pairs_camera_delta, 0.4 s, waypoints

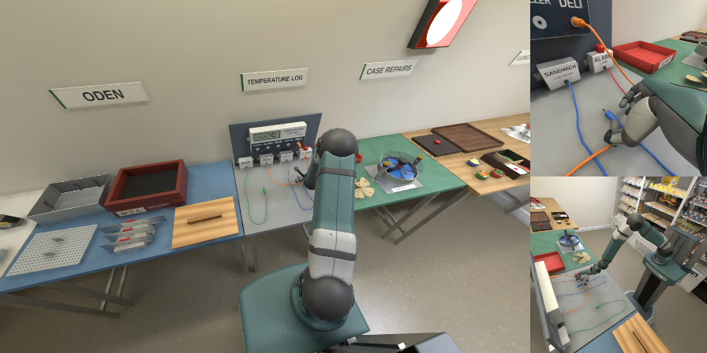R 207 9 1037, -41 23 88, 76 -44 47, 17, tips 17 24 106, 17 70 107, 6 43 74. Base. Camera 794, 0 -68 -74

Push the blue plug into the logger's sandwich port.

position x=-5 y=+11 z=+24 rotation rx=+0.0 ry=-0.3 rz=-0.4 grip=+1 thumb thumb_x=+0 thumb_y=+0 thumb_z=+0 index index_x=+0 index_y=+0 index_z=+0 middle middle_x=+0 middle_y=+0 middle_z=+0 | base forward=+0 left=+0 turn_left=+0.0
